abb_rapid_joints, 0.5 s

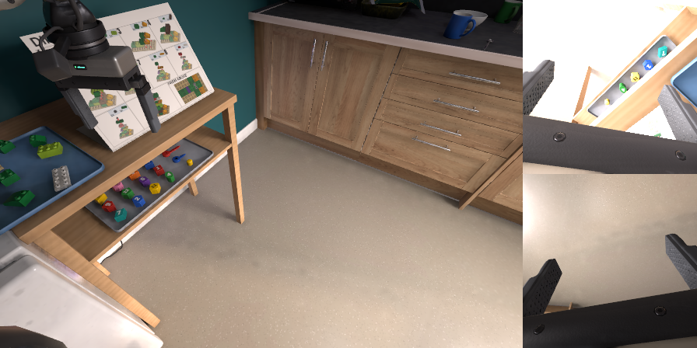R joints 12 125 5 134 -53 79 -142, 269 -303 232, 0 0 -100, 0 100 0, 110. L joints 132 69 -124 106 -75 92 -138, 404 353 192, 0 0 -100, -16 99 0, 110. Torso joints 409. Base. Head 15 46. Camera 120 21 433, 67 18 -72, 26 -97 0
T_ROB_R: MoveAbsJ [12.2,124.6,4.7,134.2,-53.0,79.2,-141.8], vmax, fine, tool0;
T_ROB_R: g_MoveTo 110.0;
T_ROB_L: MoveAbsJ [131.9,68.7,-123.7,105.8,-74.9,91.7,-137.7], vmax, fine, tool0;
T_ROB_L: g_MoveTo 110.0;
Set_torso [408.8];
Set_base [0.0,0.0,0.0];
Set_head [14.9,45.9];

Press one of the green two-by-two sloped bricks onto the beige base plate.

T_ROB_R: MoveAbsJ [11.7,124.7,5.0,133.9,-53.0,79.0,-141.8], vmax, fine, tool0;
T_ROB_L: MoveAbsJ [131.7,68.5,-123.8,105.4,-74.8,91.7,-138.0], vmax, fine, tool0;
Set_base [21.3,0.1,2.1];
